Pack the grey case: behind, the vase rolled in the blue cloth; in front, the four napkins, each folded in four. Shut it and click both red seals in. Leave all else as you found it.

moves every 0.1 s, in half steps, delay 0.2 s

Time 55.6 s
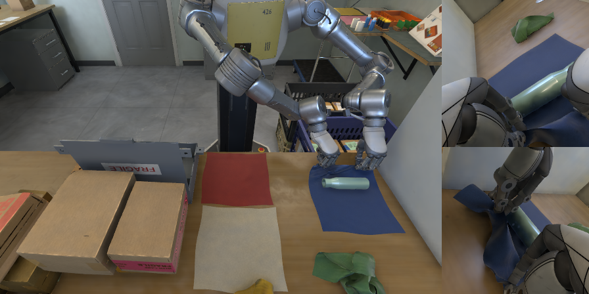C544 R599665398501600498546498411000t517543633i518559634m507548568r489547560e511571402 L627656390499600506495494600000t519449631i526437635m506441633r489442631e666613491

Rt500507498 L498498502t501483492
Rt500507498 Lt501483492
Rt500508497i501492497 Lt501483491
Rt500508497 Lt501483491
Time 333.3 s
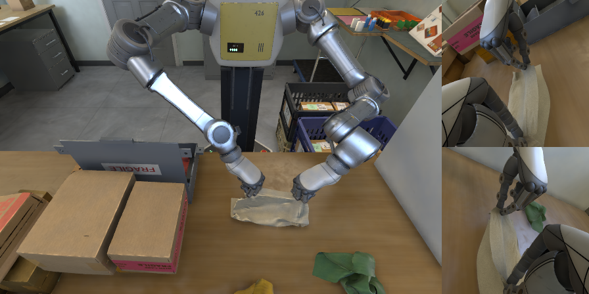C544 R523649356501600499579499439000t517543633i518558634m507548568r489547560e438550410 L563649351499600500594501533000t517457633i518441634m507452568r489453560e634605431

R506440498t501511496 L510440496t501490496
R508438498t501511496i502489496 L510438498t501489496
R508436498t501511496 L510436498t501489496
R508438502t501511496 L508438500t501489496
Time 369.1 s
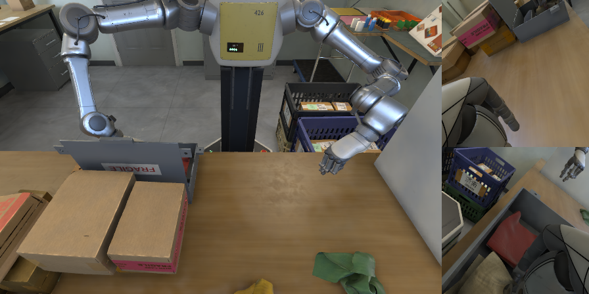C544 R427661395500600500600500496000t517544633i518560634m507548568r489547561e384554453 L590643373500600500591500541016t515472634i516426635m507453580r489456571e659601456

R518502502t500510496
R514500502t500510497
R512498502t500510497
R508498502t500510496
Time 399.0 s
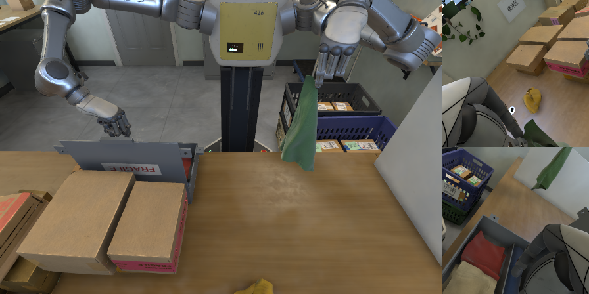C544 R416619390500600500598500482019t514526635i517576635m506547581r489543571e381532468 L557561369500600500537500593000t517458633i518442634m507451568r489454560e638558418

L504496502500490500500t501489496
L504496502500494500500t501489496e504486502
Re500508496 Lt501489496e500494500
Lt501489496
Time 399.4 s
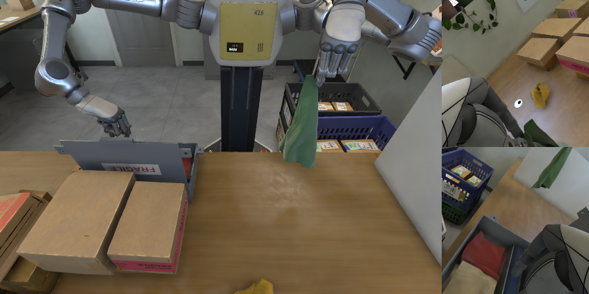C544 R416619390500600500598500482019t514526635i517576635m506547581r489543571e381532468 L557561369500600500527500596000t517458633i518442634m507451568r489454560e638554419

Lt501489496
Lt501489496
Lt501489496
L504500502t501489496
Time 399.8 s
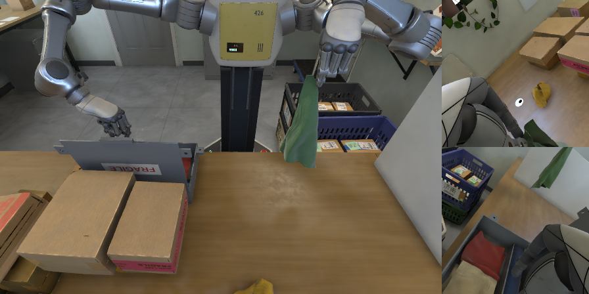C544 R416619390500600500598500482019t514526635i517576635m506547581r489543571e381532468 L557561369500600500527500596000t517458633i518442634m507451568r489454560e638554419

Lt501489496
Lt501489496
Lt501489496
Lt501489496
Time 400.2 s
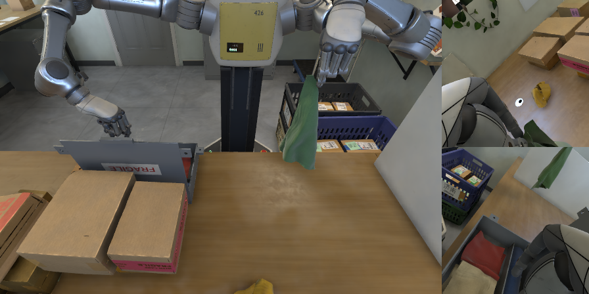C544 R416619390500600500598500482019t514526635i517576635m506547581r489543571e381532468 L558561369500600501527499596000t517458633i518442634m507451568r489454560e638554419

Lt501489496
Lt501489496
Lt501489496
R504496502 Lt501489496
R520496496500504496500 Lt501489496
R562498480500510488500 Lt501489496
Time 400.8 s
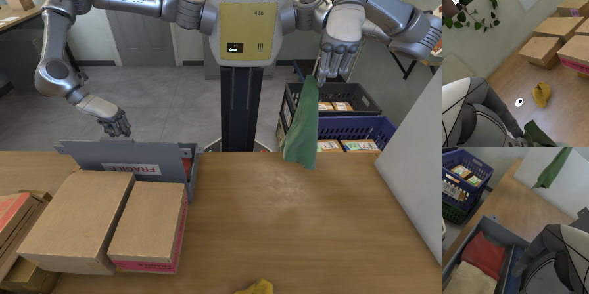C544 R416619390500600500598500482019t514526635i517576635m506547581r489543571e381532468 L558561369500600500527500596000t517458633i518442634m507451568r489454560e638554419

R620498459502518476500 Lt501489496
R676492447506530462500e516546444 Lt501489496
R718484451516542448500e518568438 Lt501489496
R740474465528550438500e522584436 Lt501489496
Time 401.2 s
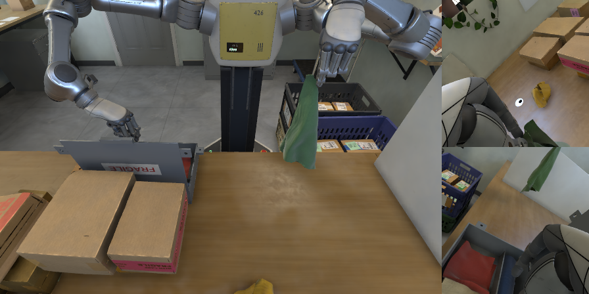C544 R434618383513599501595488472019t514526635i517576635m506547581r489543571e383537460 L557561369500600500527500596000t517458633i518442634m507451568r489454560e638554419

R740464485544554432500e524598440 Lt501489496
R720458503558556432500e526614450 Lt501489496e498502498
R688456519570554436500 Lt501489496
R650460531574546444500 Lt501489496
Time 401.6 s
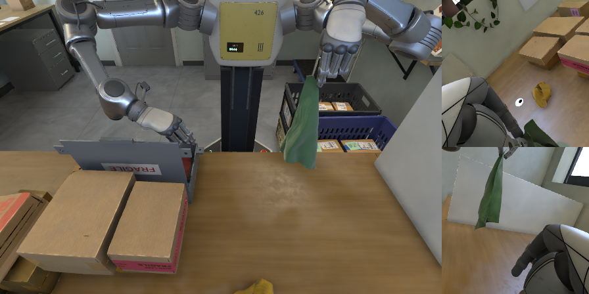C544 R486612377557581513566464434019t514526635i517576635m506547581r489543571e388555447 L558561369500600501527499596000t517458633i518442634m507451568r489454560e639553419

R610466535568536454500 Lt501489496
R576476534558528466500 Lt501489496
R546484526540518478500 Lt501489496
R522490514520508488500 Lt501489496
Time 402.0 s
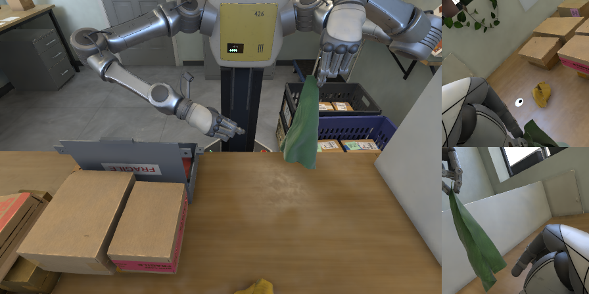C544 R516603383586544523531489406019t514526635i517576635m506547581r489543571e393576444 L558561369500600501527500596000t517458633i518442634m507451568r489454560e638554419

R508496506 Lt501489496
Lt501489496
Lt501489496
Lt501489496
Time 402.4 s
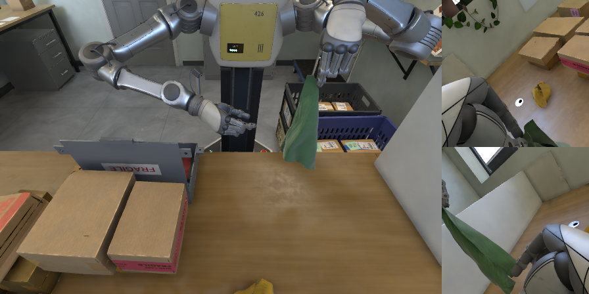C544 R521601385591534524525500403019t514526635i517576635m506547581r489543571e394580444 L558561369500600500527500596000t517458633i518442634m507451568r489454560e638554419

R502500500 Lt501489496
R504502496500502500500 L500498502500504500500t501489496
R510506492500502498500t500498500i500501500 L500498502500508500500t501489496
R514510486500502498500 L500498502500510500500t501489496
R518514480500502498500i500502500 L502498502498514500500t501489496
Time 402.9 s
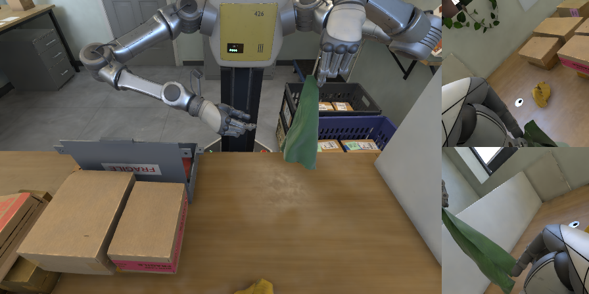C544 R521602384591534523525500403020t514526635i517576635m506547581r489543571e395582443 L558561369500600501529499596000t517458633i518442634m507451568r489454560e639554419

R520518476502504496500t500498500 L502498502498516500500t501489496
R522518474502504496500i500502500 L502498504500518500500t501489496
R524518474500504496500t500498500 L500498504502518500500t501489496
R524518472500504496500t500498500i500502500 L500498502500518502500t501489496
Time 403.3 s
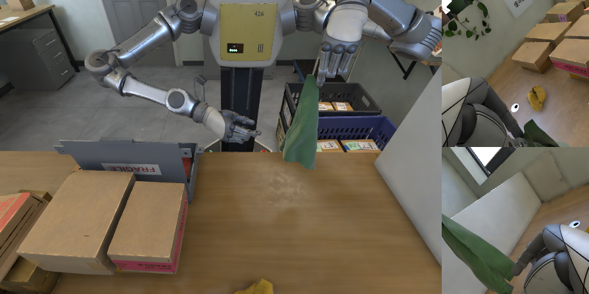C544 R525605379592531522523500403023t514524634i517578635m506547581r489543571e400588440 L558561369500600500539500592000t517458633i518442634m507451568r489454560e640555420

R522520472500506496500i499502500 L500500502500520502500t501489496
R522520474500506498500t500498500i499502500 L500500502500520500500t501489496
R522520474500504498500t500498500i500502500 L500498504500518500500t501489496
R522516474500504496500t500498500i500502500 L500496504500516500500t501489496
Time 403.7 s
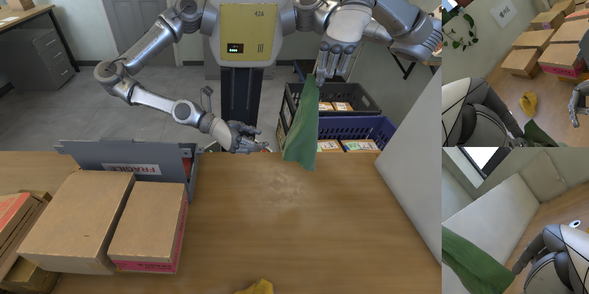C544 R531610371594529519520500402026t514521634i516580636m506547580r489543571e406596438 L558561369500600500553500585000t517458633i518442634m507451568r489454560e641556421

R520514478500504496500t500498500i500502500 L500498502500516500500t501489496
R516512482500504498500t500498500 L500498502500514500500t501489496
R510508488500504498500i500501500 L500498502500510500500t501489496
R506504494 Lt501489496
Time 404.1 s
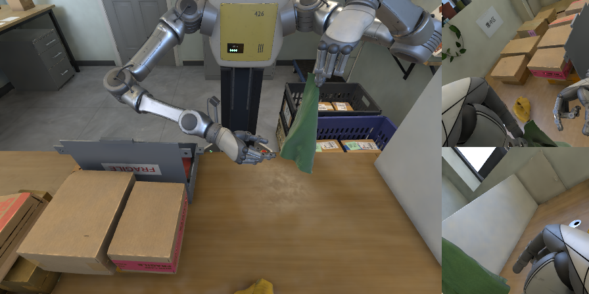C544 R535614366595527517518500402029t513519634i517583636m506547580r489543571e413601435 L558561369500600500562500578000t517458633i518442634m507451568r489454560e642557421

L498498504500502500500t501489496
Lt501489496
Lt501489496
Lt501489496
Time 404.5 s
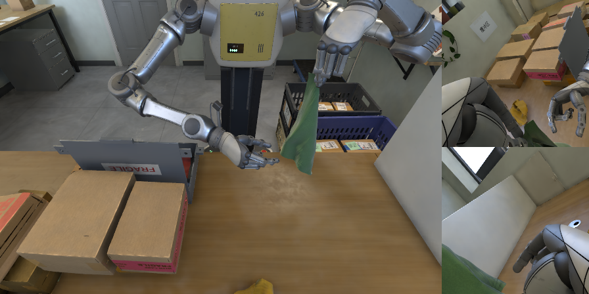C544 R536615364595526516517500401031t513518634i517583636m506547580r489543571e414603435 L558561369500600500565499576000t517458633i518442634m507451568r489454560e642557421

Lt501489496
Lt501489496
L498498502t501489496
R500500502 Lt501489496
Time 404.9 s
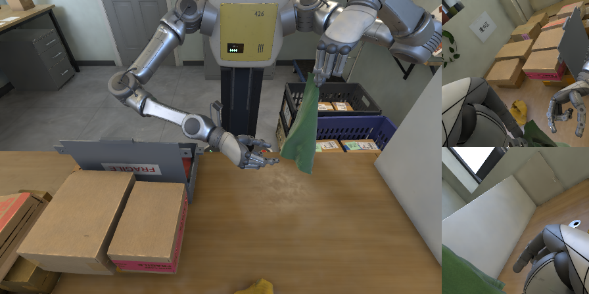C544 R536615365595526516516500401031t513518634i517583636m506547580r489543571e414603435 L558561369500600501565499576000t517458633i518442634m507451568r489454560e642557421

L498498502t501489496
Lt501489496
Lt501489496
Lt501489496
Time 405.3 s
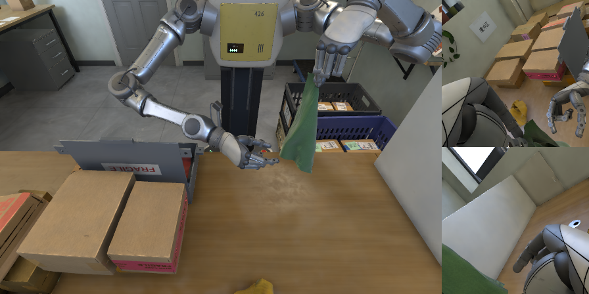C544 R536615364595526516516500401031t513518634i517583636m506547580r489543571e414603436 L557561369500600501565499576000t517458633i518442634m507451568r489454560e641557421

Lt501489496
Lt501489496
Lt501489496
R500498504 L500498504500502500500t501489496
R502498504 L500498504500506500500t501489496
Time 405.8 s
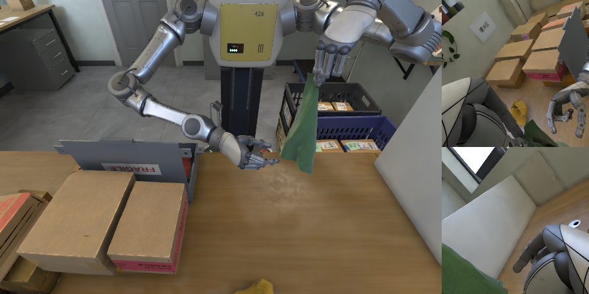C544 R536615364595526516516500401031t513518634i517583636m506547580r489543571e414603436 L557561369500600501565499576000t517458633i518442634m507451568r489454560e641557421

R504498506 L500498502500508500500t501489496
R504498506 L500498502498510500500t501489496
R504498506 L498498502498514500500t501489496
R504498506 L498498502500514500500t501489496
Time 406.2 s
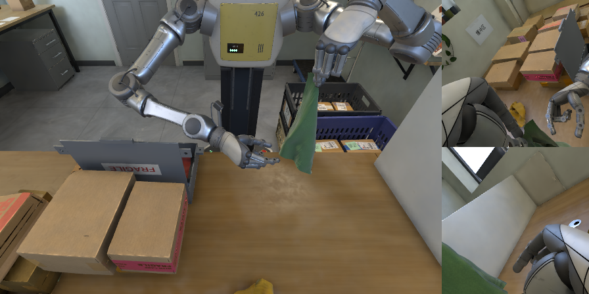C544 R536615365595526516516500401031t513518634i517583636m506547580r489543571e414603436 L557561369500600500569500572000t517458633i518442634m507451568r489454560e642557421

R504498506 L500498502500514500500t501489496
R504498506 L500498502500514500500t501489496
R504498506 L500498504500512500500t501489496
R502498506 L500498504500510500500t501489496
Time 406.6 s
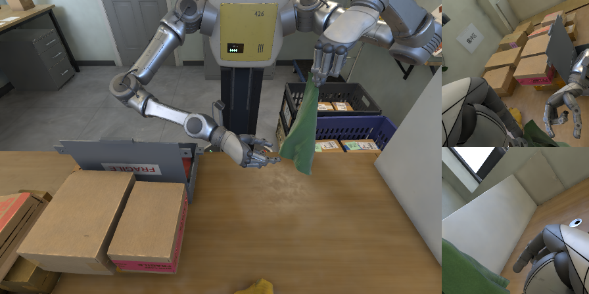C544 R538615366595526516516500401031t513518634i517583636m506547580r489543571e415604436 L557561369500600500576500565000t517458633i518442634m507451568r489454560e641558421

L500498502500508500500t501489496
R500500504 Lt501489496
L498498502500502500500t501489496
Lt501489496
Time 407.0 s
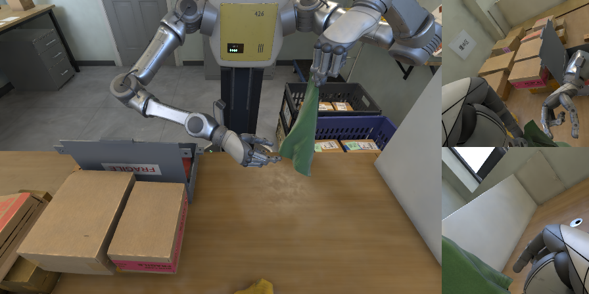C544 R538615367595526516516500401031t513518634i517583636m506547580r489543571e415605436 L557561369500600500580500560000t517458633i518442634m507451568r489454560e641558421

R500498502 L500498504t501489496
Lt501489496
Lt501489496
Lt501489496
Lt501489496
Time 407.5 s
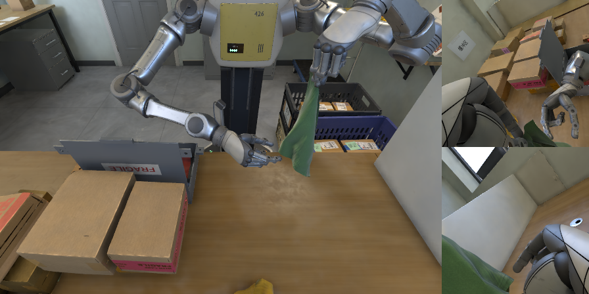C544 R538615367595526516516500401031t513518634i517583636m506547580r489543571e415605436 L557561369500600500580500560000t517458633i518442634m507451568r489454560e641558421

R502498502 Lt501489496
R504498504 Lt501489496
R508498504 Lt501489496
R512498504 Lt501489496
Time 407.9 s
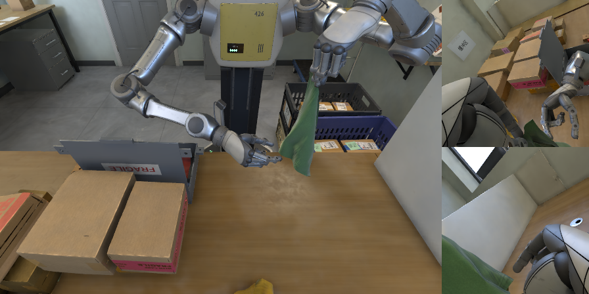C544 R538615367595526516516500401031t513518634i517583636m506547580r489543571e415605436 L557561369500600500580500560000t517458633i518442634m507451568r489454560e641558421

R516500504 Lt501489496
R518500506 Lt501489496
R516500506 Lt501489496
R516498506 Lt501489496
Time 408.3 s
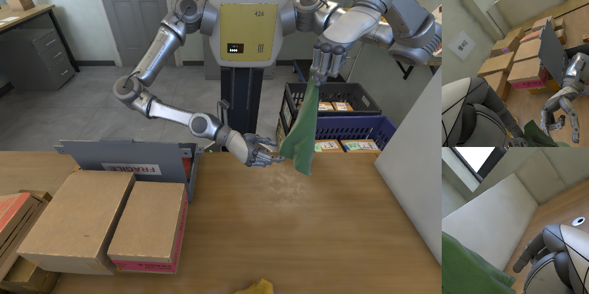C544 R542615367595526516517500401031t513518634i517583636m506547580r489543571e418607435 L557561369500600500580500560000t517458633i518442634m507451568r489454560e641558421

R518498506 Lt501489496
R518500506 Lt501489496
R516500504 Lt501489496
R514498504 Lt501489496
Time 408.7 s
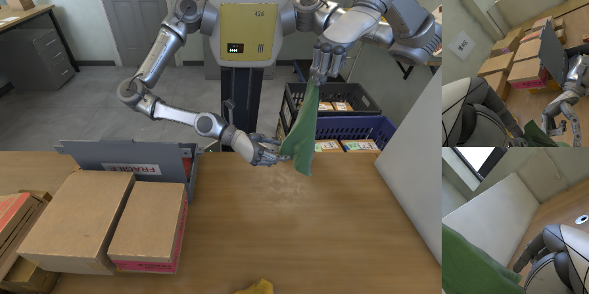C544 R546615368595526516516500401031t513518634i517583636m506547580r489543571e421609435 L557561369500600500580500560000t517458633i518442634m507451568r489454560e641558421

R510498504 Lt501489496
R506498504 Lt501489496
R504498504 Lt501489496
Lt501489496
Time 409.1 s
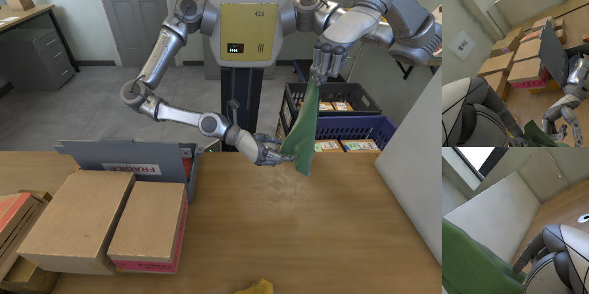C544 R548616368595526516516500401031t513518634i517583636m506547580r489543571e423610434 L558561369500600500580500560000t517458633i518442634m507451568r489454560e641558421

Lt501489496
Lt501489496
Lt501489496
Lt501489496
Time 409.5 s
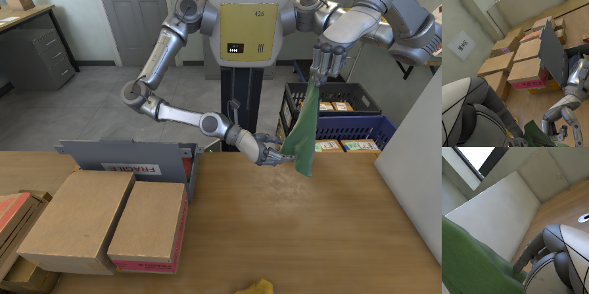C544 R548615368595526516516500401031t513518634i517583636m506547580r489543571e423610434 L558561369500600500580500560000t517458633i518442634m507451568r489454560e641558421

Lt501489496
Lt501489496
Lt501489496
Lt501489496
Lt501489496
Rt500502500i499498500 Lt501489496
Rt500505499i500496499m500500499 Lt501489496
R500498502t500502500i500499500m501500500 Lt501489496
Lt501489496
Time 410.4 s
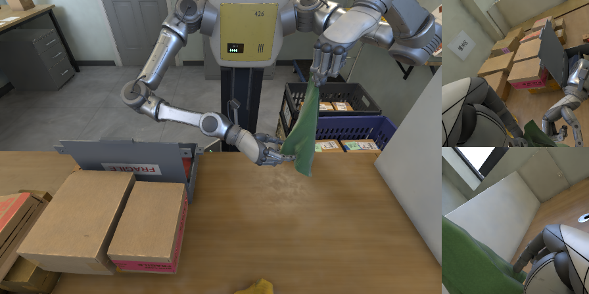C544 R548615368595526516516500401029t513519634i516582636m506547580r489543571e423610434 L558561369500600500580500560000t517458633i518442634m507451568r489454560e641558421

Rt500504500i500496500m500500499r500500499 Lt501489496
R500498504t500501500i500499500m499500500r500501500 Lt501489496
Rt500502500i500498500 Lt501489496
R500498502t500499500m500500501r500500501 Lt501489496
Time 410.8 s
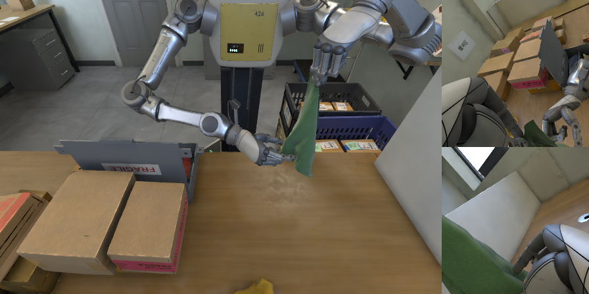C544 R548615368595526516516500401024t514523634i516579635m507547580r489543571e423610434 L558561369500600500580500560000t517458633i518442634m507451568r489454560e641558421

Rt500501500 Lt501489496
R500498502i500499500 Lt501489496
Rt500506499i500495499m500500499r500500499 Lt501489496
Rt500501500i499499500m500501500r500500499 Lt501489496
Rt500501500i500499500 Lt501489496
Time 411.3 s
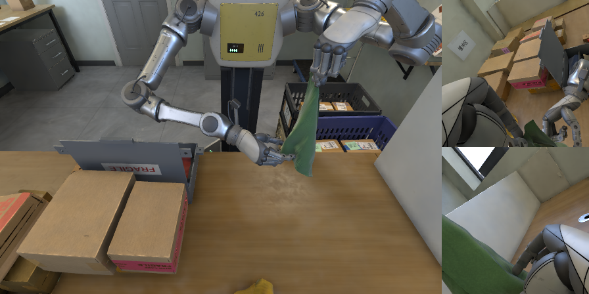C544 R549615368595526516516500401021t514525634i517578635m507547580r489543571e423611434 L558561369500600500580500560000t517458633i518442634m507451568r489454560e641558421

Rt500506499i500494499m500500499r500500499 Lt501489496
Rt500501500i500498500m500500501r500500501 Lt501489496
R500498502t500501500m500500501r500500501 Lt501489496
R502498504t500504499i501496499m500500499r500500499 Lt501489496
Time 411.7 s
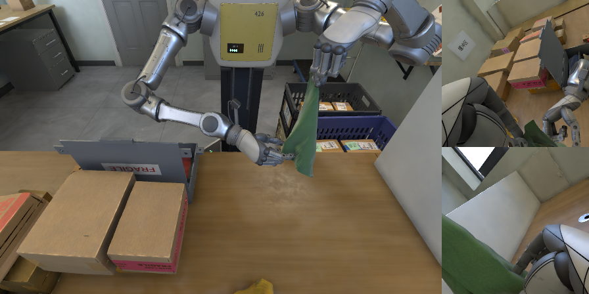C544 R549615368595526516516500401015t515529634i516574635m507547579r489543571e423611434 L558561369500600500580500560000t517458633i518442634m507451568r489454560e641558421

Rt500499500i500499500m500501500r500501500 Lt501489496
R500498502t500503500i500497500 Lt501489496
Rt500507499i500493499m500500497r500500497 Lt501489496
Rt501513497i501487497r500500497 Lt501489496
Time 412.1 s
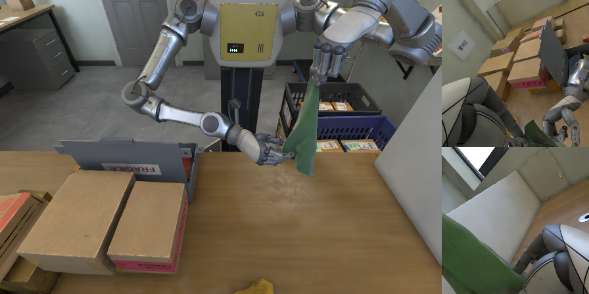C544 R549615368595526516516500401015t515529634i517573635m507547580r489544571e424611434 L558561369500600500580500560000t517458633i518442634m507451568r489454560e641558421

Rt500511497i501489497m500500497r500500497 Lt501489496
Rt500508498i501493498m500500497r500500497 Lt501489496
Rt499504499i500496499m500500497 Lt501489496
R500498504t499503500i500497500m500500497r500500497 Lt501489496
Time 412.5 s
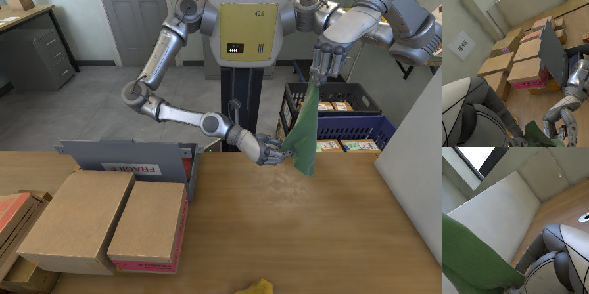C544 R549615368595526516516500401000t518543631i518560632m507547575r489544566e424611434 L558561369500600500580500560000t517458633i518442634m507451568r489454560e641558421

R502498504t499504500i500496500m500500497r500501497 Lt501489496
Rt500504499m500500497r500501497 Lt501489496
Rt500506498i501494498m500500497r500501497 Lt501489496
Rt500506498i501495498m500500497 Lt501489496
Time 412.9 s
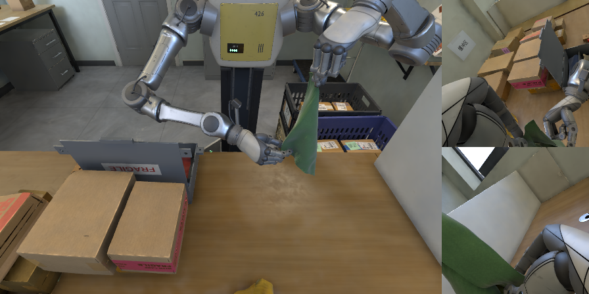C544 R549615369595526516516500401000t517543632i518559633m507547571r489545563e424611434 L558561369500600500580500560000t517458633i518442634m507451568r489454560e641558421

Rt499504499i500497499m500501498r500501498 Lt501489496
Rt499502500i500498500m500501498r500501499 Lt501489496
Rt499500500i500500501m500501499 Lt501489496
Rt499499501i500501501m500500501r500500501 Lt501489496
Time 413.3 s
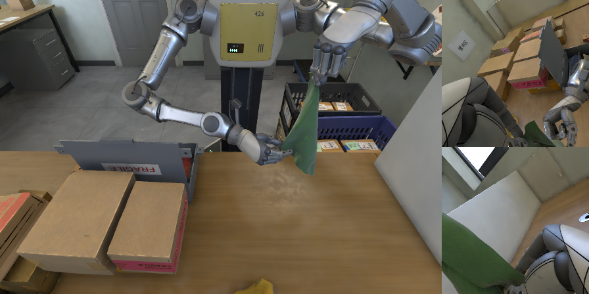C544 R549615368595526516516500401000t517543632i518560633m507548568r489546560e424611434 L558561369500600500580500560000t517458633i518442634m507451568r489454560e641558421

Rm500499503r500499502 Lt501489496
Rt500505499i501495498r500499502 Lt501489496
Rt500510497i501490497m500500501r500500501 Lt501489496
Rt500510497i501491497m500501499r500501499 Lt501489496
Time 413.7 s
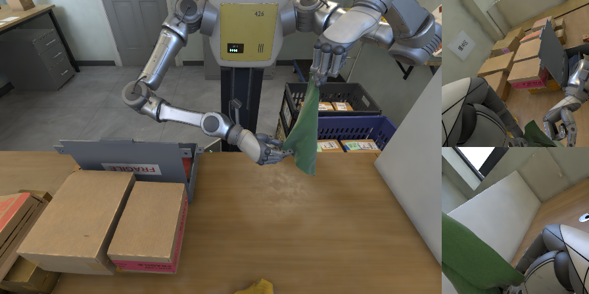C544 R549615368595526516516500401000t517543633i518560634m507547570r489545562e424611434 L558561369500600500580500560000t517458633i518442634m507451568r489454560e641558421

Rt500509497m500501498 Lt501489496
R500498502t501510497i502491497 Lt501489496
Rt501510496r500500499 Lt501489496
Rt501510496i502490496m500500499 Lt501489496
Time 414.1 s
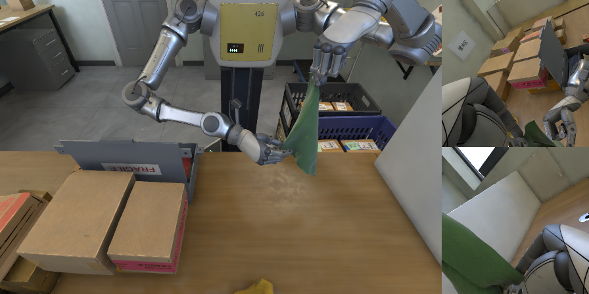C544 R549615368595526516516500401000t517543633i518559634m507549569r489546561e424611434 L558561369500600500580500560000t517458633i518442634m507451568r489454560e641558421

Rt500511496 Lt501489496
Rt501511496i501490496 Lt501489496
R494498504500500502500t501511496 L500500502500502500500t501489496
R488496504500500506500t500511496 L502502502500504500500t501489496
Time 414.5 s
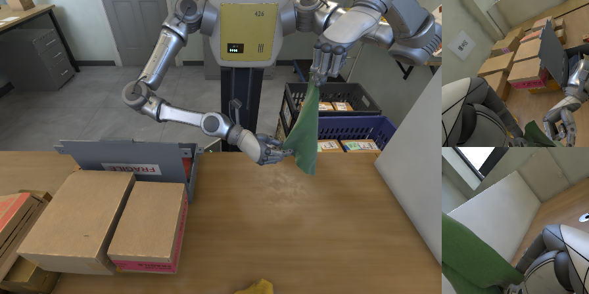C544 R549615368595526516516500401000t517543633i518559634m507549568r489546560e424611434 L558561369500600500580500560000t517458633i518442634m507451568r489454560e641558421

R482496506498500512500t501511496 L504506504500508500500t501489496
R474496508496500516500t501511496 L506508504500512500500t501489496
R470494510496500520500t501511496 L508512504500514500500t501489496
R466494510496500524500t501511496 L508516504500516500500t501489496
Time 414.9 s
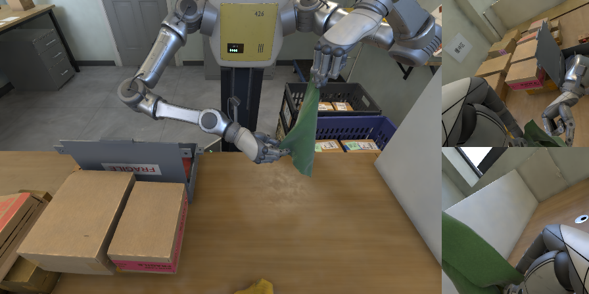C544 R546615369593533515516500401000t517543633i518559634m507549568r489546560e420606433 L559562369500600500584500555000t517458633i518442634m507451568r489454560e642559421

R466494510496500524500t501511496 L510516504500516500500t501489496
R466494510496498524500t501511496 L510516504500516500500t501489496
R468492510496498524500t501511496 L510520504500516500500t501489496
R470492510496500526500t501511496 L510520504500518500500t501489496
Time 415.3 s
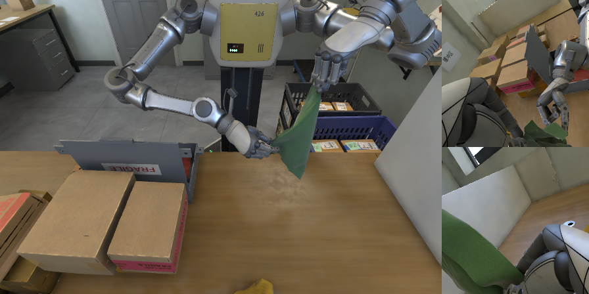C544 R538615371586549514516500401000t517543633i518559634m507549568r489546560e413593431 L561566369500600500590500545000t517458633i518442634m507451568r489454560e643562423

R472492510496500526500t501511496 L510520506500518500500t501489496
R474490510496498524500t501511496 L510520506500516500500t501489496
R476488508496498524500t501511496 L510522504500516500500t501489496
R476486508496500526500t501511496e498428486 L512524504500516500500t501489496
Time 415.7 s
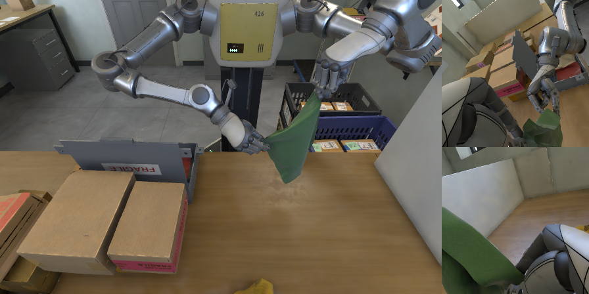C544 R532614373575564513516500401000t517543633i518559634m507549568r489546560e409579429 L563571370500600500595500533000t517458633i518442634m507451568r489454560e644566424

R478488508494500526500t501511496e500432488 L512524506500516500500t501489496
R480488508494498524500t501511496 L510524506500518500500t501489496
R484488508496498524500t501511496 L510526506500518500500t501489496
R484486508496500526500t501511496 L510526504500516500500t501489496
